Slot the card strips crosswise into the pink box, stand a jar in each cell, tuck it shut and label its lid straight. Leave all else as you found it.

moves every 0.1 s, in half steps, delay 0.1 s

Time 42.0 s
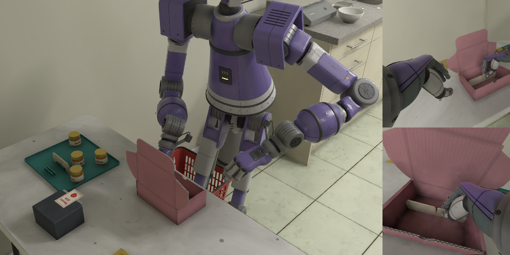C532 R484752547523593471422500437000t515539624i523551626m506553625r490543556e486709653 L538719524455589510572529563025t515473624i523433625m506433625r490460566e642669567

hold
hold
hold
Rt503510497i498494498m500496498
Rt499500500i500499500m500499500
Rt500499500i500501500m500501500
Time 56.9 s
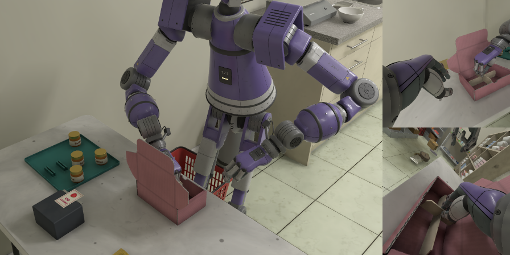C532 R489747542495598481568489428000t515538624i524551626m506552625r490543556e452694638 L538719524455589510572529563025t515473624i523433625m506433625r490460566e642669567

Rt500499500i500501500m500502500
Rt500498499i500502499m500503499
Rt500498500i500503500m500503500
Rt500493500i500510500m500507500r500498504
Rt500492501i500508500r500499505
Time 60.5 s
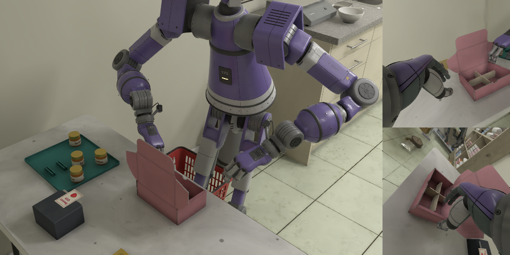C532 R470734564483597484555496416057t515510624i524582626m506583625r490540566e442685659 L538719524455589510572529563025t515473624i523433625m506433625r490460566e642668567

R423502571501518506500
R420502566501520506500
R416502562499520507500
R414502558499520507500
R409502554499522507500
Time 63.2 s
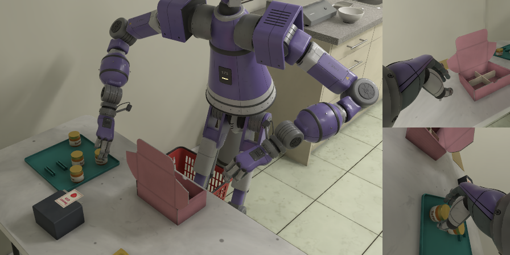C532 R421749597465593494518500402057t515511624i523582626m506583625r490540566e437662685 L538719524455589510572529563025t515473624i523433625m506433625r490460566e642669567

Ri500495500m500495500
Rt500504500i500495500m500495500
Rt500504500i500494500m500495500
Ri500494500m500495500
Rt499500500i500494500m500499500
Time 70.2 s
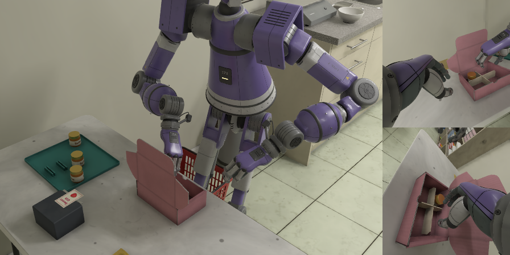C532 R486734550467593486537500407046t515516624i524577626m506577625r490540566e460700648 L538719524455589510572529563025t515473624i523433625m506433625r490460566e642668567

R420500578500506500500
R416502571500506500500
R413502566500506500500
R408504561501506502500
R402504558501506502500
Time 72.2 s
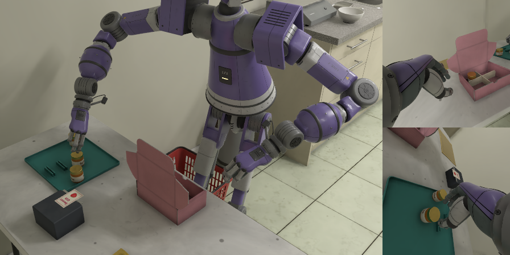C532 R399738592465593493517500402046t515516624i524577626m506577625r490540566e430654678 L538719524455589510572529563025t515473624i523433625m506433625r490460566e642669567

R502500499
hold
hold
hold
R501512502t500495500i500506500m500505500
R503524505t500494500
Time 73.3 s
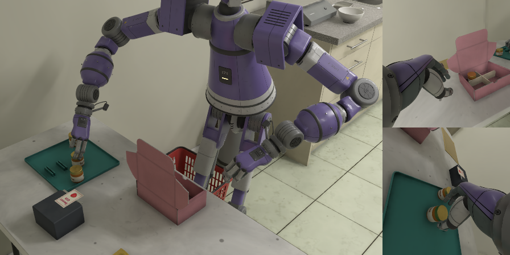C532 R399747593465593494517500402057t515511624i524582626m506583625r490540566e431659676 L538719524455589510572529563025t515473624i523433625m506433625r490460566e642669567

hold
hold
hold
Rt500506500i500495500m500495500
hold
Ri500495500m500495500
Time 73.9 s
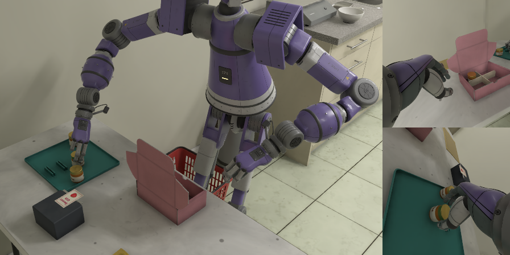C532 R399749593465593494517500402055t515512624i524582626m506582625r490540566e432661676 L538719524455589510572529563025t515473624i523433625m506433625r490460566e642669567

Rt500504500i500495500m500495500
Rt500504500i500494500m500495500
Rt500504500i500494500m500495500
Rt500504500i500494500m500495500
Rt500502499i499498499m500498499
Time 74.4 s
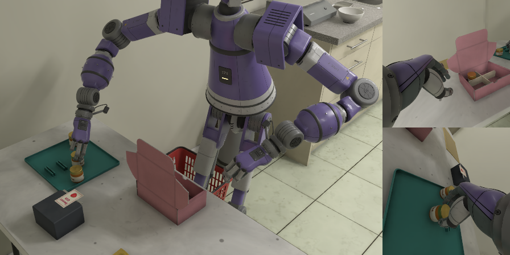C532 R399749593465593494517500402040t515518625i524572626m506574626r490540566e432661676 L538719524455589510572529563025t515473624i523433625m506433625r490460566e642669567

Rt500510498i499496499m500496498r500500499
Rt501517497i499494499m500494498r500500497
R499492498t501518497i499492499m500493498
R499480498t501512498i499495499m500495499r500500497
R510464497t501511498m500494498r500500497
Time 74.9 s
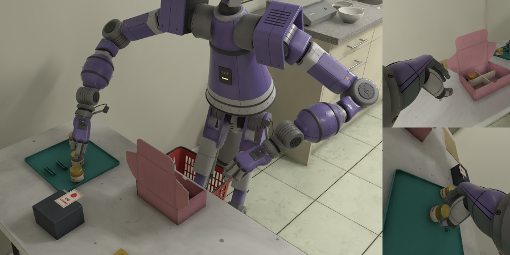C532 R399748593465593494517500402037t515520624i524572626m506573625r490540563e432661676 L538719524455589510572529563025t515473624i523433625m506433625r490460566e642669567

R530452492500498500500
R559454487500496500500i500494499r500500497
R585464479500494500500t501514497i500493498m500493498r500501497
R605474475500494500500t501516497i499492498m500492498
R610476472500494500500r500501498
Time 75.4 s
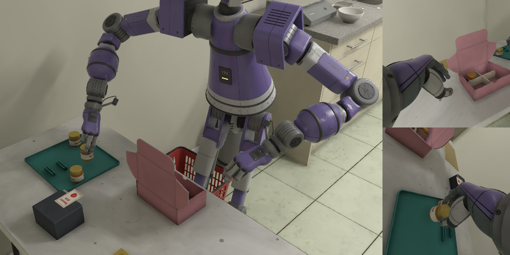C532 R413738590465593493521500402037t515520624i524571625m506573625r490541558e432656680 L538719524455589510572529563025t515473624i523433625m506433625r490460566e642669567

R606476472500494500500r500501498
R608478468499494498500
R606480467499494498500
R608480464500492500500r500501499
R605480458500492500500
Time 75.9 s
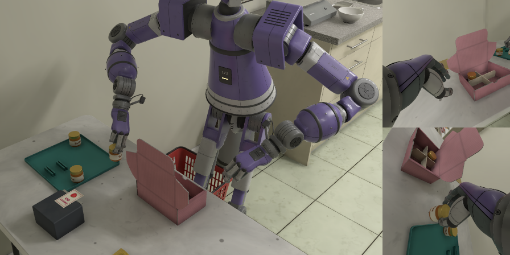C532 R441732582465593491526500403037t515520624i524571625m506573625r490542556e437666681 L538719524455589510572529563025t515473624i523433625m506433625r490460566e642669567

R605480454
R600482450500496500500
R599484444500494500500
R598486437500494500500
R591490434500494500500
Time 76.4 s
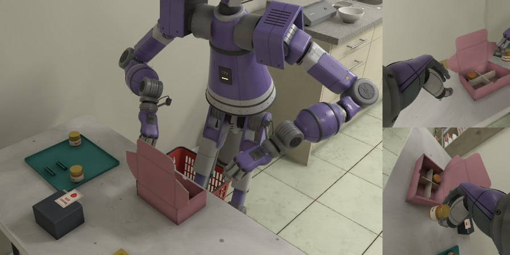C532 R465728570466593489530500405037t515520624i524571625m506573625r490543556e447687668 L538719524455589510572529563025t515473624i523433625m506433625r490460566e642669567

R589496431
R588498429499496498500
R590500428499496498500
R586504428500494500500e557526410
R576508436e550516423
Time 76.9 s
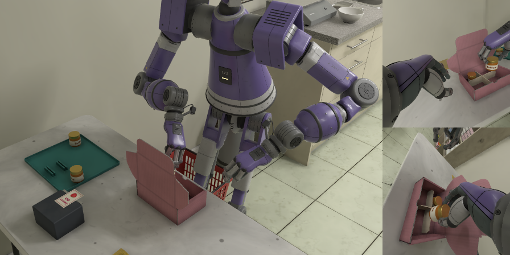C532 R491727551467593488534500406037t515520624i524571625m506573625r490543556e463701644 L538719524455589510572529563025t515473624i523433625m506433625r490460566e642669567

R559514450
R539516468499498498500
R518514487
R503508498
hold
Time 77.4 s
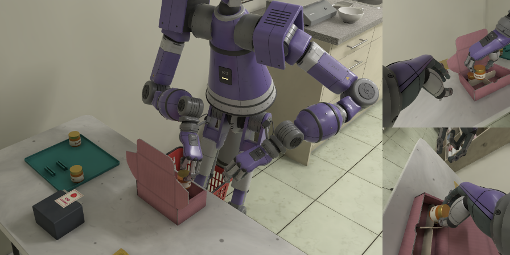C532 R502730541467593487536500407037t515520624i524571625m506573625r490543556e472704632 L538719524455589510572529563025t515473624i523433625m506433625r490460566e642669567

hold
hold
R500514500
R501530502
R501548502
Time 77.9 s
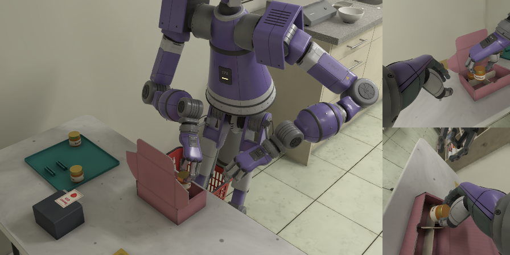C532 R502732541467594487536500407037t515520624i524571625m506573625r490543556e472704632 L538719524455589510572529563025t515473624i523433625m506433625r490460566e642669567

R501558502
R498556501
R500546500
R500536500t500514497i500494499m500494498
R500526500t500511498i500495499m500495499
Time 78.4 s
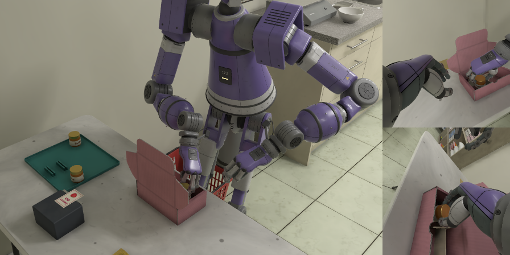C532 R502746542467593487536500407037t515520624i524571625m506573625r490543556e474705636 L538719524455589510572529563025t515473624i523433625m506433625r490460566e642669567

R500518500
R500512500t500513497i499494499m500494498
Rt500515497i499493499m500492498
Rt501516497i499492499
hold
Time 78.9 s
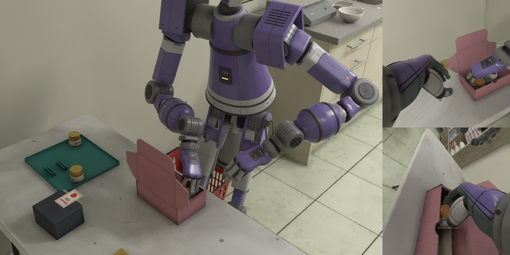C532 R502749542467593487536500407037t514520624i524571625m506573625r490543556e475706637 L538719524455589510572529563025t515473624i523433625m506433625r490460566e642669567

hold
Rt501508499i499496499m500496499
Rt500500499i500500499m500499500
Rt500499500i500501500m500501500
Rt500499500i500502500m500502500
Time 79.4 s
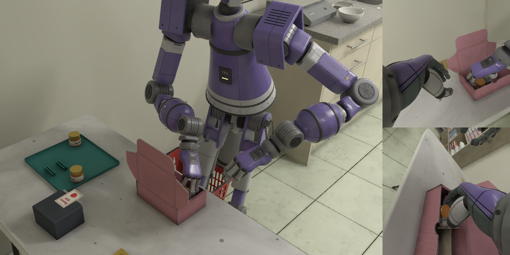C532 R502749542467594487536500407040t515518624i524572625m506574626r490543556e475706637 L538719524455589510572529563025t515473624i523433625m506433625r490460566e642669567

Rt500499500i500503500m500503500
Rt500498500i500503500m500503500
Rm500502500
Rt500499500i500502500r500499502
R500494500r500498506
R500482500r500497507
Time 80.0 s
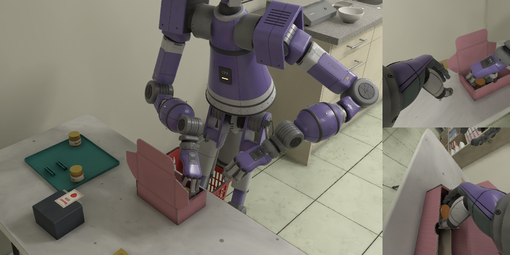C532 R502749542467593487536500407046t514516624i524576625m506577626r490543556e475706637 L538719524455589510572529563025t515473624i523433625m506433625r490460566e642669567

R498464501i499501500r500498506
R498450504r500500505
R479450519501502502500
R450462545
R427476567500504500500r500500501e436478566
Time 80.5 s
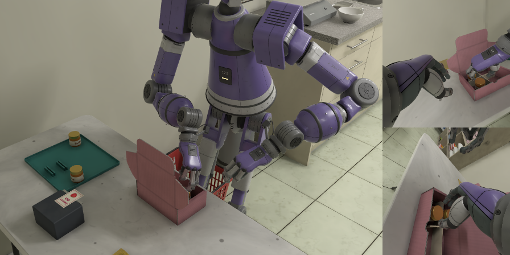C532 R500740543467593487535500407046t514516624i523577625m506578626r490540565e473705637 L538719524455589510572529563025t515473624i523433625m506433625r490460566e642669567

R417486577
R416490575500504500500
R415494576500504500500
R414494575500504500500
R413496570502504499500
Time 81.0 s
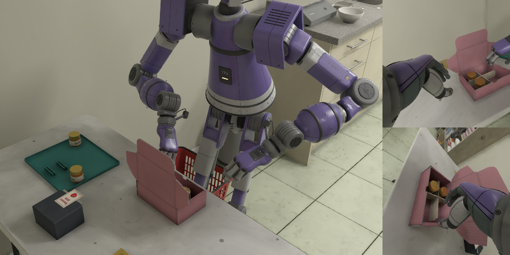C532 R479735562466593488533499405046t514516624i523577625m506578626r490540566e456696658 L538719524455589510572529563025t515473624i523433625m506433625r490460566e642668567

R409498566502506499500
R402500558501506502500
R398500547501506502500
R392500532500506500500
R388500513500506500500
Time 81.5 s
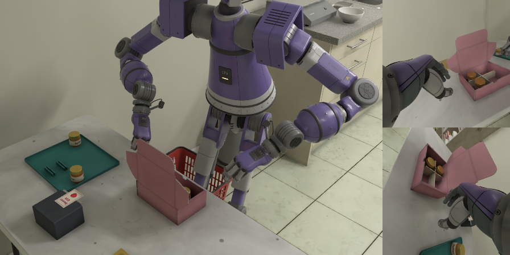C532 R455735578466593490528500404046t514516624i523577625m506578626r490540566e442677676 L538719524455589510572529563025t515473624i523433625m506433625r490460566e642668567

R382500496500506500500
R384502483500508500500
R388502477500508500500
R393502474501508502500
R391500470501508502500
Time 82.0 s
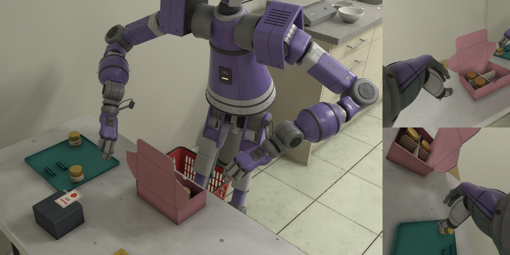C532 R425735577466594492523500403046t514516624i523577625m506578626r490540566e433666674 L538719524455589510572529563025t515473624i523433625m506433625r490460566e642669567

R404506472500506500500
R425514478498504501500
R454516487500504500500
R481512495500502500500
R497508499
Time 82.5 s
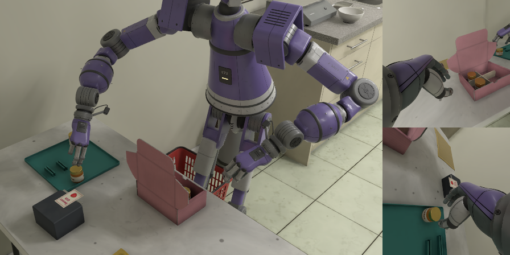C532 R404737571465593494518500402046t514516624i523577625m506578626r490540566e431667665 L538719524455589510572529563025t515473624i523433625m506433625r490460566e642669567

hold
hold
hold
R502512499t501497500i500503500m500503500
R502524499t501495500i500506500m500505500
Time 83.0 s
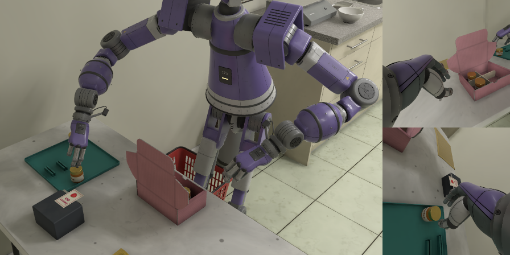C532 R403739571465593494517500402046t514516624i523577625m506578626r490540566e431668665 L538719524455589510572529563025t515473624i523433625m506433625r490460566e642668567

R502536499i500505500
R500538500t500497500
R500538500
R500528500
R500518500
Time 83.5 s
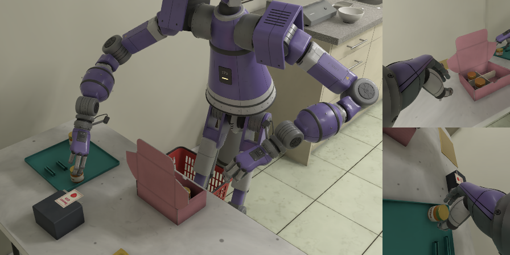C532 R403748571465593494517500402056t515511624i523583625m506582626r490540566e433672662 L538719524455589510572529563025t515473624i523433625m506433625r490460566e642668567

hold
hold
hold
Rt500506500i500495500m500495500
hold
Rt500506500i500495500m500495500
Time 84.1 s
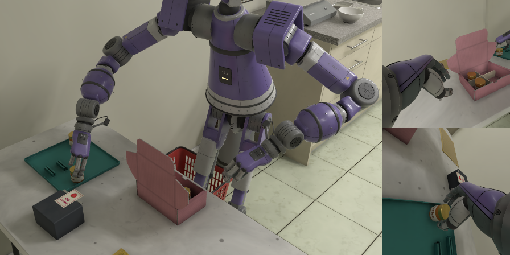C532 R403749571465593494517500402052t515514624i523580625m506580626r490540566e433673662 L538719524455589510572529563025t515473624i523433625m506433625r490460566e642668567

Rt500504500i500495500m500494500
Rt500504500i500495500m500494500
Ri500495500m500494500
Rt500499500i500495500m500499499
Ri500495500
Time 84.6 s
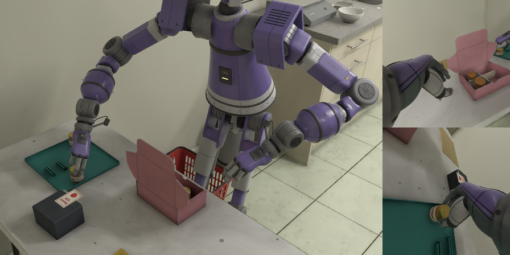C532 R403749571465593494517500402040t515517624i524572625m506573626r490540566e433673662 L538719524455589510572529563025t515473624i523433625m506433625r490460566e642668567

Rt500501500i501500500m500498499
Rt500509499i500499499m500495499r500500499
Rt501516498i499496499m500492499r500500497
Rt501519497i499492499m500491498
R500492500t501517497i499492499r500500497
R500480500t501518496i499491498m500489497r500500497
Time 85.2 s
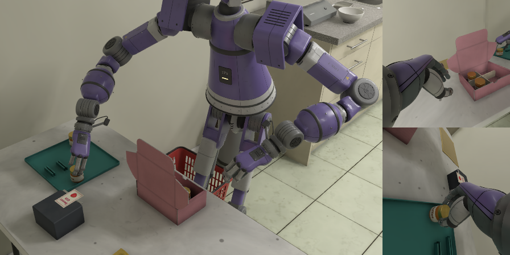C532 R403749571465593494517500402037t515519624i524571625m506572625r490540564e433673662 L538719524455589510572529563025t515473624i523433625m506433625r490460566e642668567

R508464502
R526448506500498500500r500500497
R554446513500494500500
R584458521500492500500m499490497r500501497
R603470524500490500500
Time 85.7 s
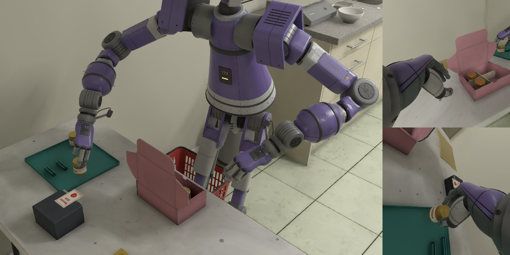C532 R409739572465593493519500402037t516519624i524570625m507572625r490540559e432668667 L538719524455589510572529563025t515473624i523433625m506433625r490460566e642668567

R611476522500490500500
R614476518500490500500r500501498
R615476515500490500500
R612478507500490500500
R612480498502490499500
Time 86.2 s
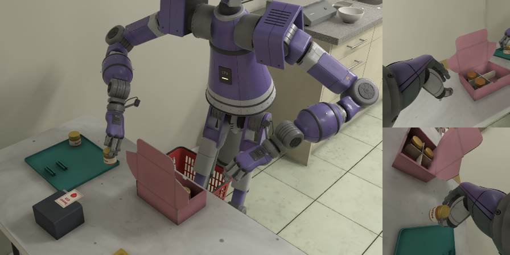C532 R437732577465593490528500404037t516519624i524570625m506572625r490542556e435667676 L538719524455589510572529563025t515473624i523433625m506433625r490460566e642668567

R613482484501490497500
R608484471499490498500
R602488453500490500500
R595492437500492500500
R571496418e540568401
